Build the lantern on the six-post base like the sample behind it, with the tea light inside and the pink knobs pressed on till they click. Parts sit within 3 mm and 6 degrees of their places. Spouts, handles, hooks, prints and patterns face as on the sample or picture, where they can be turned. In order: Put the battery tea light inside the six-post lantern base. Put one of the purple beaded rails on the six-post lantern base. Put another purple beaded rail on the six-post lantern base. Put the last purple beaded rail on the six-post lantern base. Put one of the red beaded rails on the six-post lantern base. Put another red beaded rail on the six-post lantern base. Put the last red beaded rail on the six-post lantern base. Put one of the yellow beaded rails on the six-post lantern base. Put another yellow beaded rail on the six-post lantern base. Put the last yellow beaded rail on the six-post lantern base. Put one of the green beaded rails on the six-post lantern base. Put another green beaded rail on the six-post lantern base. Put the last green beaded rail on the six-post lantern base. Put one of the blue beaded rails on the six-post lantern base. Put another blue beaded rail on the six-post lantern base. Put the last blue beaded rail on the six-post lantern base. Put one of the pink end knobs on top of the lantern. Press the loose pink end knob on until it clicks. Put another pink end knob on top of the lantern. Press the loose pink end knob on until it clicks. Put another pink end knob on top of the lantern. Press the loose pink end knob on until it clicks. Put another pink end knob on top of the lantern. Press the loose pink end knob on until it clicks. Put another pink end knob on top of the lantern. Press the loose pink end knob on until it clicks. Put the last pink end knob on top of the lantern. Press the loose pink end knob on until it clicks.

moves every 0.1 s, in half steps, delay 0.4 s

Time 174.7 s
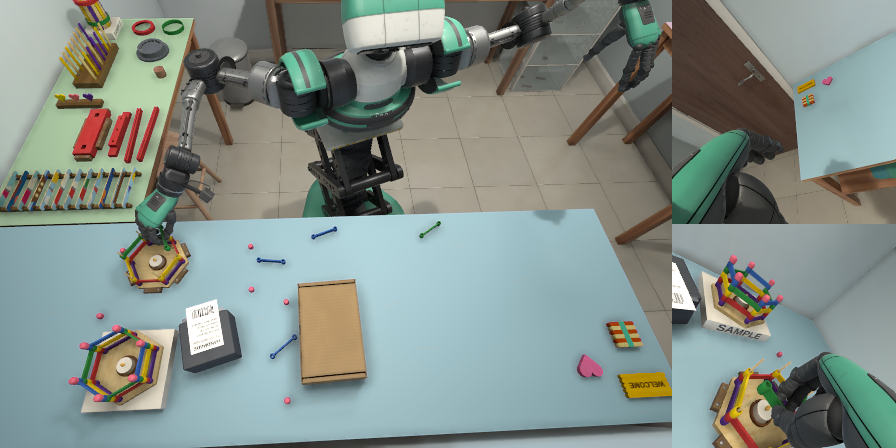C561 R391696348482598488441479422000t519547621i522562625m505555624r488552620l472565610e409656459 L661626426500600500462500593096t515512623i521394624m504394625r487393622l472396602e646644500

R502506503491488511500
R501508504491488511500
R500508503494492509500
R500510503
R500512500
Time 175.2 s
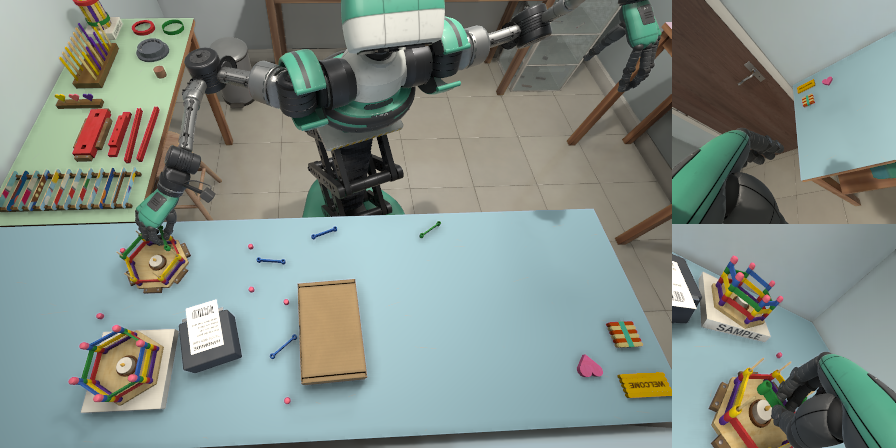C561 R391696348480597485444476421000t519547621i522562625m505555624r488552620l472565610e410656460 L661626426500600500462500593096t515512623i521394624m504394625r487393622l472396602e646644500

R500512500
R500514500
R500524500e499500498
R500532500e496486498
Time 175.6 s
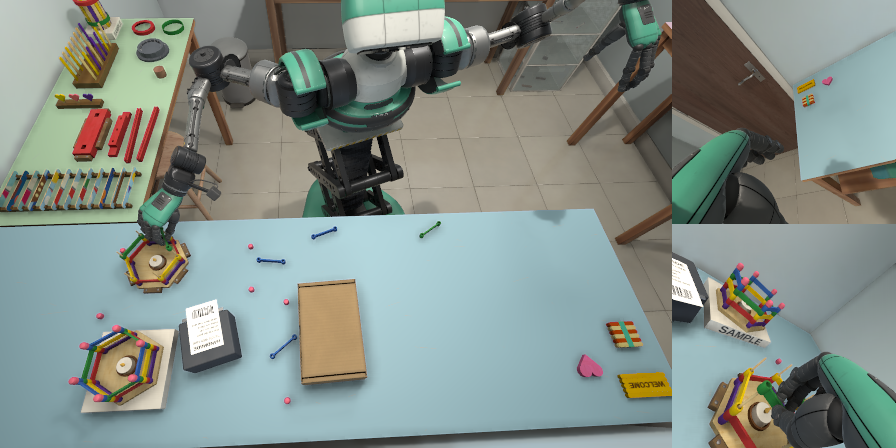C561 R391698348476595481449471419000t519547621i522562625m505555624r488552620l472565610e412657463 L661626426500600500462500593096t515512623i521394624m504394625r487393622l472396602e646644500

R500538500e494474495
R500536500e493474490
R500526500e494478492
R500514500e496482498
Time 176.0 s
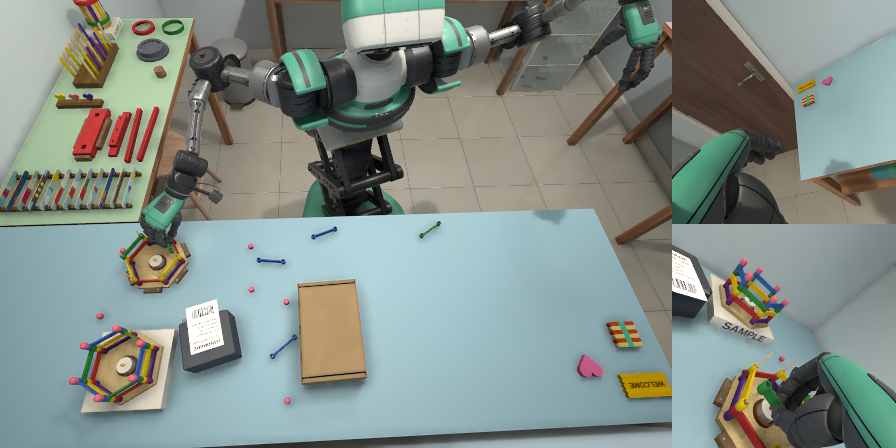C561 R391702348476595481449471419000t519547621i522562625m505555624r488552620l472565610e412658463 L661626426500600500462500593096t515512623i521394624m504394625r487393622l472396602e646644500

Re498488497
hold
hold
hold
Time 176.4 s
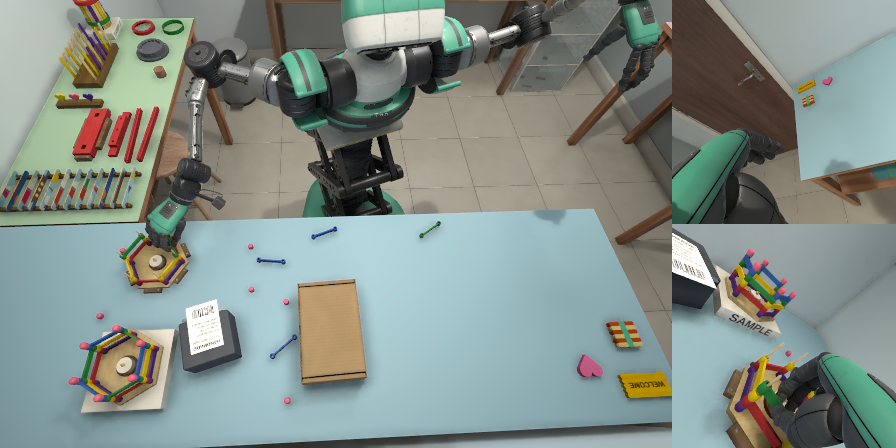C561 R391708348476595481449471419000t519547621i522562625m505555624r488552620l472565610e410653462 L661626426500600500462500593096t515512623i521394624m504394625r487393622l472396602e646643500

hold
Rt498501500i500495499m500497499
Rt499500500i500499500m500499500
R497500500t500499500i500501500m500501500r500501500l500501500
R496500498t500500499i500502500m500502500r500502500l500502500
R497500495t500499500i500502500m500502500r500503500l500503500
